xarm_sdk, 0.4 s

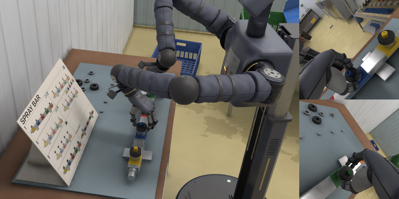R 414 -136 103, 0 0 -100, 23 -97 0, 41, tips 16 19 125, 24 75 125, 5 75 125, -10 43 56, -22 42 51. L 487 140 103, 0 0 -100, 85 -52 0, 42, tips 15 -16 125, 24 -72 125, 7 -74 126, -10 -43 56, -22 -42 51. Camera 665 1330 1063, -14 -81 -57, -99 13 5
right.set_servo_cartesian([413.8, -135.6, 103.3, 179.9, 0.0, 13.5])
right.set_gripper_position(365)
right.move_thumb(15.8, 19.0, 124.9)
right.move_index(23.8, 75.3, 125.3)
right.move_middle(5.5, 75.0, 125.1)
right.move_ring(-10.2, 42.9, 55.9)
right.move_little(-21.9, 41.8, 50.7)
left.set_servo_cartesian([487.4, 139.9, 102.6, 180.0, 0.2, 58.7])
left.set_gripper_position(372)
left.move_thumb(15.2, -15.8, 124.7)
left.move_index(24.0, -72.2, 125.4)
left.move_middle(7.0, -73.6, 126.2)
left.move_ring(-10.1, -43.4, 55.8)
left.move_little(-21.9, -41.9, 50.9)

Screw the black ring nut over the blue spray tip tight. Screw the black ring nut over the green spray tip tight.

right.set_servo_cartesian([413.8, -136.6, 102.9, 180.0, 0.1, 57.6])
right.set_gripper_position(368)
right.move_thumb(15.8, 18.0, 124.9)
right.move_index(23.8, 75.5, 125.3)
right.move_middle(5.5, 74.3, 125.1)
right.move_ring(-10.5, 42.4, 55.7)
right.move_little(-21.2, 41.0, 51.4)
left.set_servo_cartesian([486.3, 138.7, 103.6, 179.8, 0.0, 102.6])
left.set_gripper_position(389)
left.move_thumb(15.0, -17.1, 124.7)
left.move_index(24.1, -75.0, 125.5)
left.move_middle(7.0, -76.5, 126.2)
left.move_ring(-10.1, -40.7, 60.6)
left.move_little(-21.4, -40.2, 54.1)
